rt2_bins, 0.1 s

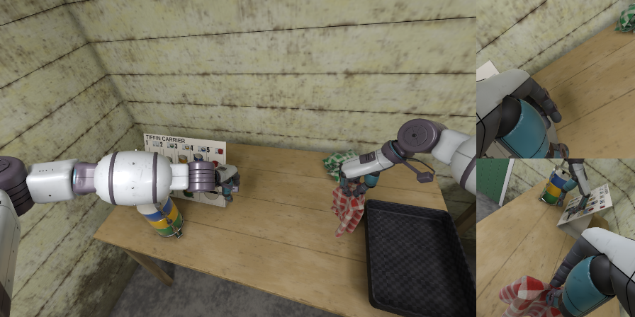R 658 -219 226, -1 -1 -100, 9 100 -1, 0, tips 22 47 152, 25 67 154, 9 56 79. L 658 190 166, -1 0 -100, -100 5 1, 35, tips 21 -30 153, 30 -86 155, 6 -86 154. Base. Camera 176 -51 858, 67 26 -70, 22 -96 -15

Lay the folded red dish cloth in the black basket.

0 128 128 128 128 128 128 255 128 128 128 128 128 128 128 128 128 128 128 128 128 128 128 179 128 128 128 128 128 128 128 128 128 128 128 128
